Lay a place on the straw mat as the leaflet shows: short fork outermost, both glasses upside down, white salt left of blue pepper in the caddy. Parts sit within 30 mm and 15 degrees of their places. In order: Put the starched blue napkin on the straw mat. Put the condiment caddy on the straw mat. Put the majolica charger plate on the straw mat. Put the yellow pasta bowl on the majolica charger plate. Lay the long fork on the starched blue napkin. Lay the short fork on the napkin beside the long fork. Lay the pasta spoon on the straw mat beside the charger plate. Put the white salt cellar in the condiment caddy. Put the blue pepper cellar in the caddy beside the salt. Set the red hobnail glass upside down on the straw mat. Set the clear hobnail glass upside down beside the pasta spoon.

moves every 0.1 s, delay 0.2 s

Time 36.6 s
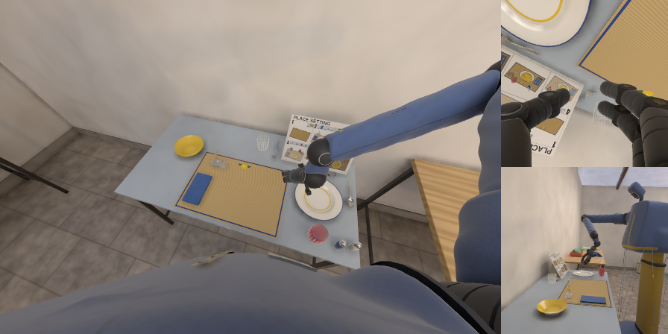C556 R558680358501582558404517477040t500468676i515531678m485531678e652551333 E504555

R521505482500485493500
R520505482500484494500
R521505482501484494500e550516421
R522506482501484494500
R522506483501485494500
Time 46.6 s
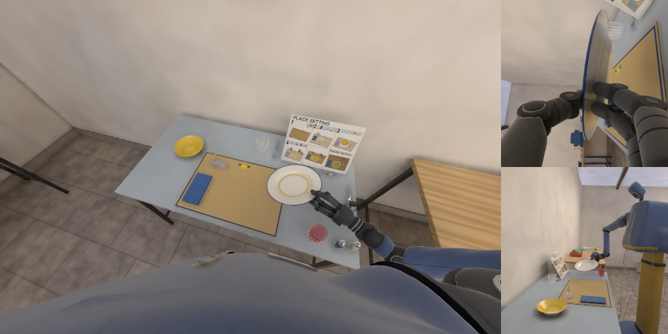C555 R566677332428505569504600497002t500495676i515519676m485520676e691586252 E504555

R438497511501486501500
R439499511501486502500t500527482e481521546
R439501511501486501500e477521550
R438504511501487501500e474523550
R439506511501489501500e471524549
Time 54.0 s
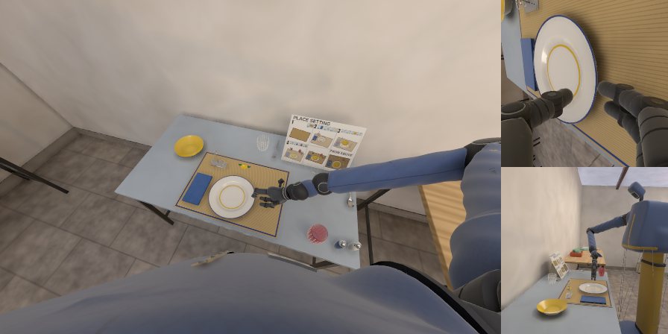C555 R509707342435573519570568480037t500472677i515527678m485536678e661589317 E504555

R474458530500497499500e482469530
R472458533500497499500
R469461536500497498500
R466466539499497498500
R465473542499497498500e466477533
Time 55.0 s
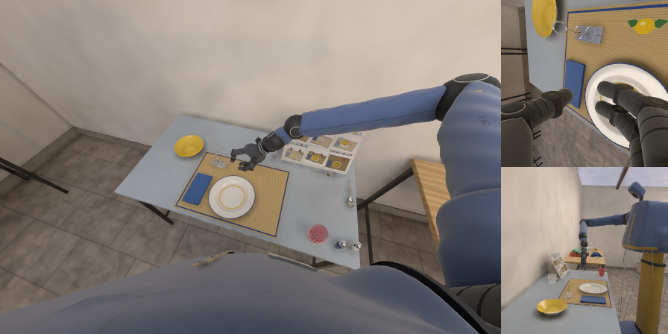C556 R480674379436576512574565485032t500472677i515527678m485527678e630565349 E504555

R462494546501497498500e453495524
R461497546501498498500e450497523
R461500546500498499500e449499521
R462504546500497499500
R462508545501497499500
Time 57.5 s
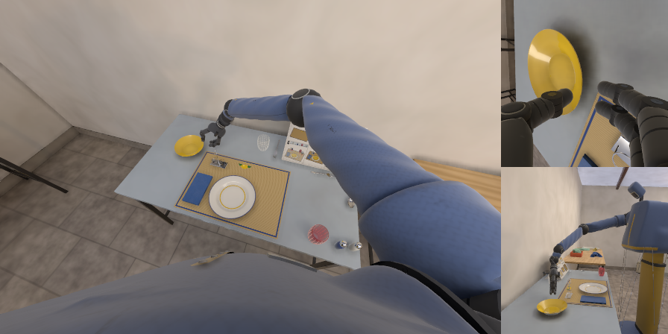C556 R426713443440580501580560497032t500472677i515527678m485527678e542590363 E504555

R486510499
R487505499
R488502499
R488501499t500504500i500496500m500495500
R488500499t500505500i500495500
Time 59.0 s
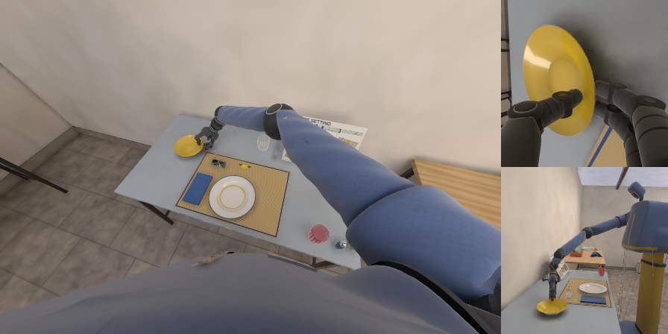C556 R416718443440580502580560498009t500488677i515519678m485519679e525596358 E504555

Rt500505498i500495499m500493498
Rt500513493i500488496m500486495
Rt500521488i500481493m500480492
Rt500521487i500482492m500480491
Rt500522487i500482492m500480491
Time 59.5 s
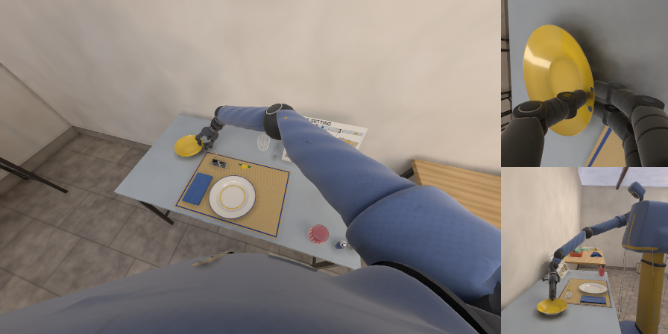C556 R416718443440580502580560498000t500494674i515515677m485515677e525596358 E504555

R502499498t500521488
hold
R502498498
hold
hold
hold
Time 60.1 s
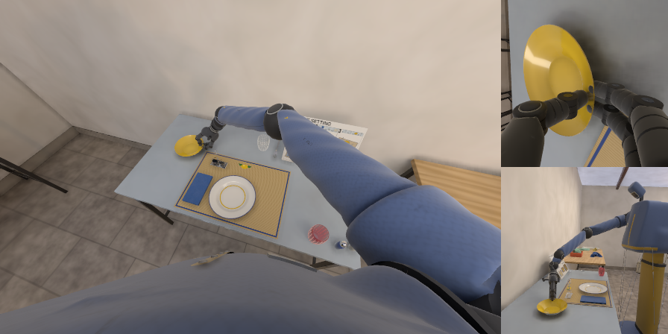C556 R416718443440580502580560498000t500494674i515515677m485515677e526596358 E504555

R501492498500500502500
R501486498500500504500
R502483499501500506500
R501481499501500509500
R502478499500500512500
R502474499500499516500
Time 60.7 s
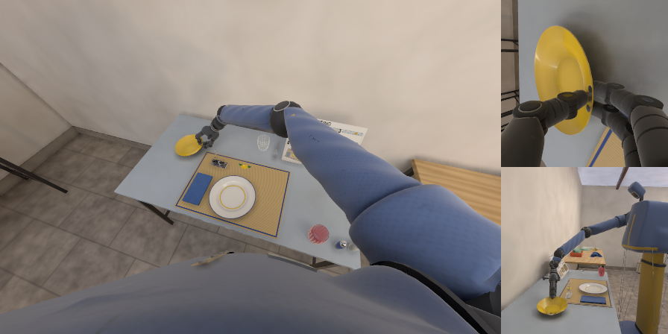C556 R416713443435576503576565498000t500494674i515514676m485513677e535595360 E504555

R502471499500499519500
R503470499501500521500t500522487i500485494m500484493
R503469497501500520500
R504467496501501519500t500525485i500486495m500484494
R504466494500501517500
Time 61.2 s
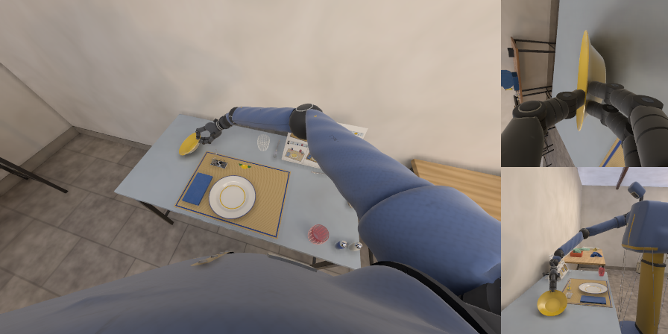C556 R416700442416554503554584499000t500491676i515513675m485512676e554602360 E504555

R506465491500501514500
R510457486501502511500
R515452478501503508500
R524454468500504505500
R531464459500503503500
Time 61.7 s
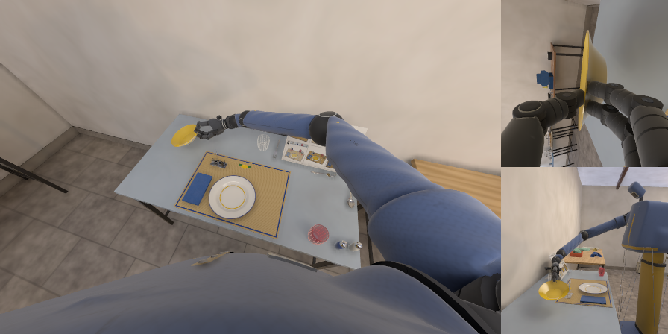C556 R420681438406534506534594498000t500491676i515513676m485513676e577603358 E504555

R535475454500503502500
R535484452500503502500
R536491450499502502500
R537493450500502502500
R537496450500502502500
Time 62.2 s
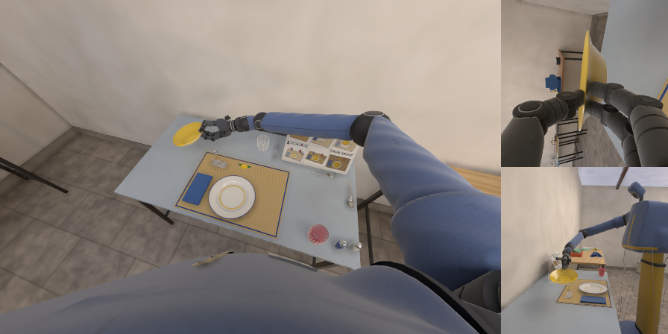C556 R437667417407533514532595496000t500491676i515513675m485513676e610601350 E504555

R538498449500502501500
R538500448500502501500t500526484
R537501450500502502500
R537505450500502502500
R537507451500502502500e541503464
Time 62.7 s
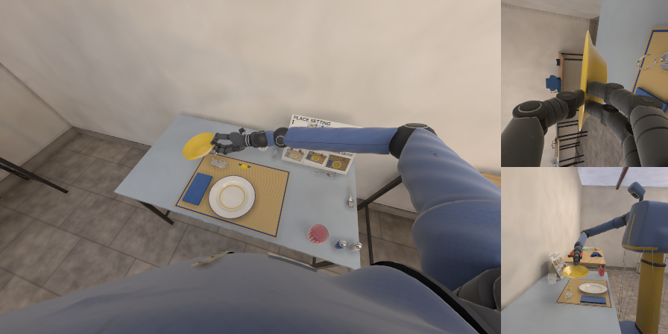C556 R459666388407532520532595494000t500492676i515513676m485513676e636602335 E504555

R537511451500502501500e539504462
R536515451500502501500e537507459
R534520453500502502500e533511458
R534525454500502501500i500487496m500485495
R531531458499502499500
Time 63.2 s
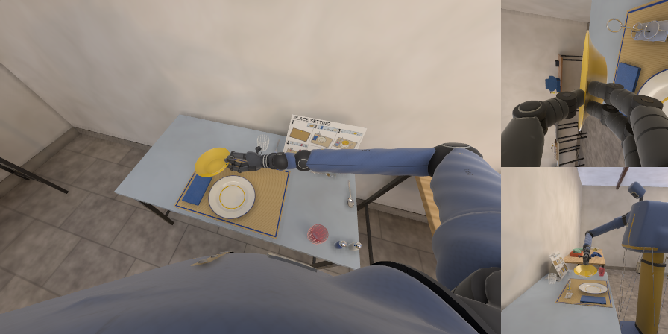C556 R476671366408533524532595493000t500492676i515513676m485513676e655605315 E504555

R527533462499502497500
R520530471499501496500
R514526479498500494500
R509522487497500491500e502495500
R506521490496501489500e499493507
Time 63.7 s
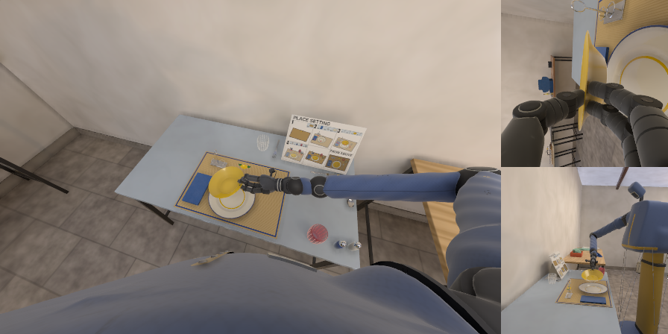C555 R491687348411538526537592490000t500492676i515513676m485513676e663609302 E504555

R503521493496501486500
R501521496495500484500
R498521498495500482500t500527483
R498521499494500482500
R497519499495500484500
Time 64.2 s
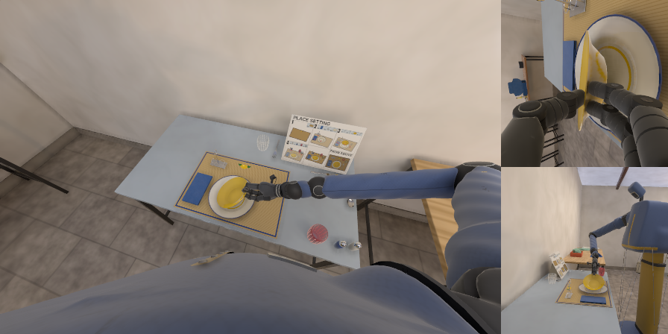C556 R494700344424560523558580483000t500492676i515513676m485512676e658605311 E504555

R498516500496500486500
R498513500497500489500e479492526
R498511500497499491500t500523485i500485494m500483493e482494521
R498509500498500493500e485496516
R499509499498500494500
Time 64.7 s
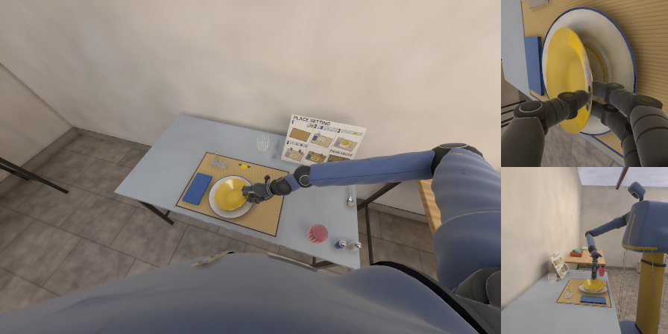C556 R494710344440578518575563478000t500494674i515515677m485514677e648603325 E504555

R498509499498500494500
R499508500499500495500
R498505500t500521487i500483493m500481492
hold
hold
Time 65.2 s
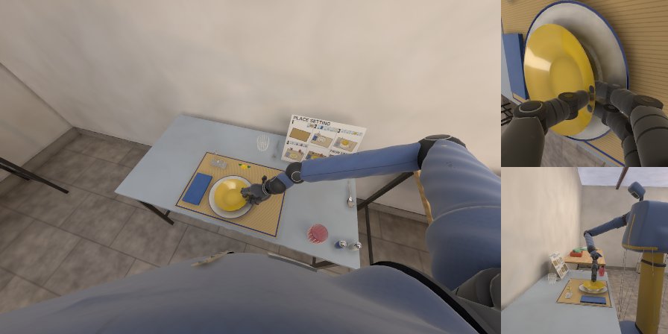C556 R494715344447583516580555476000t500495673i515516677m485515678e642603329 E504555

hold
hold
R499499499499500499500
R498500500t500520488i500482492m500480491
R497500500500500499500
hold
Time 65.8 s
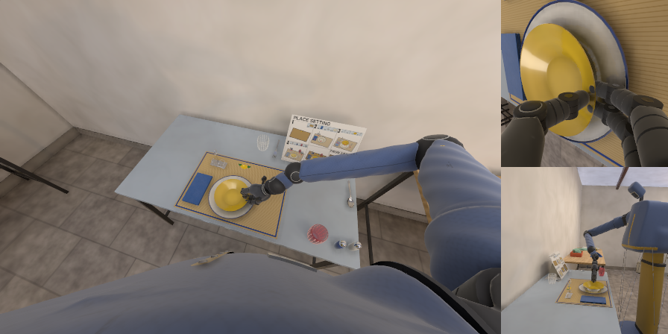C556 R494716344448584516580555476000t500495673i515516677m485515678e642603330 E504555

hold
hold
Rt500510495i500490497m500489496
Rt500501500i500499500m500499500
Rt500499500i500501500m500501500
Rt500497499i500502499m500502499
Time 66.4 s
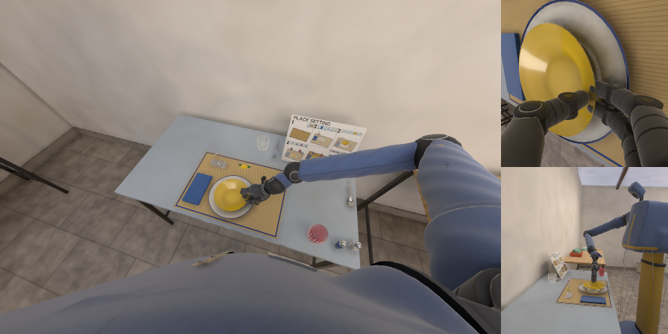C556 R494716344448584516580554476000t500495674i515517678m485516679e641603330 E504555

Rt500496500i500503499m500503499
Rt500487501i500507499m500507499
Rt500485503i500510500m500509500
Rt500487502i500509500m500507499
Ri500503501m500501500
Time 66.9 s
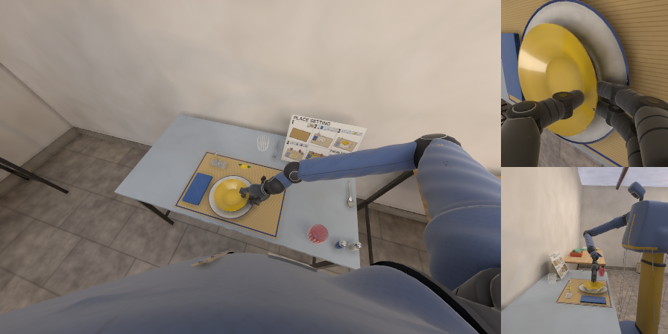C556 R494716344448584516581554476023t500480675i515527678m485526678e641603330 E504555

Rt500496501i500497500m500498500
hold
Ri500496500m500498500
hold
hold
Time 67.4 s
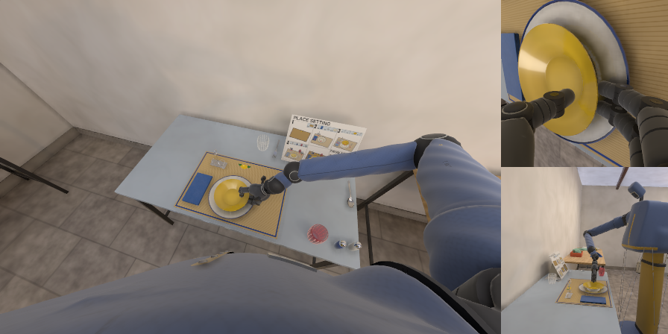C556 R494716344448584516581554476027t500475677i515525678m485525678e641603330 E504555

hold
R505498497
R512497496
R515495495
R514492495
R511482495
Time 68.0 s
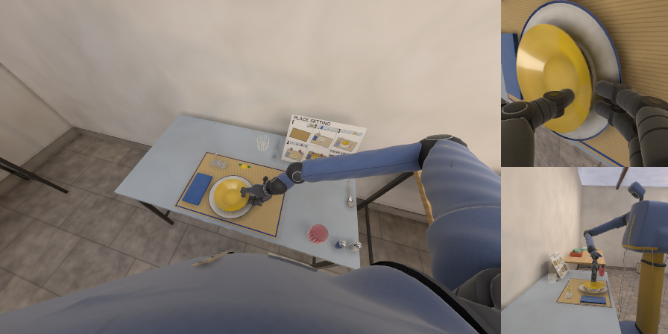C556 R498715343448584516581554476027t500475677i515524678m485524678e645602328 E504555

R508472496
R505470497e512479499
R504475498e509481500
R502485498e506489499
R500494499e504495499
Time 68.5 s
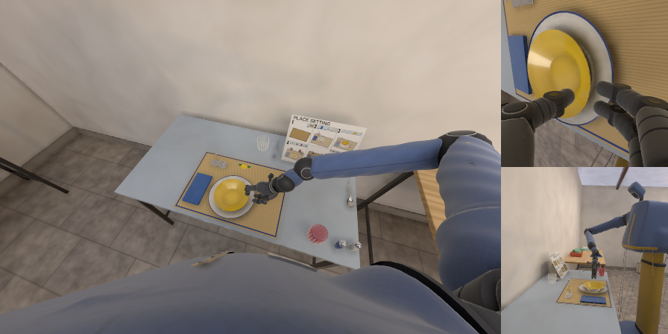C556 R502703342448584516580554476027t500475677i515524678m485524678e651594326 E504555

hold
hold
Rt500499500
Rt500490503i500510503m500509503
Rt500469507i500528505m500527505
Rt500452504i500552503m500549503
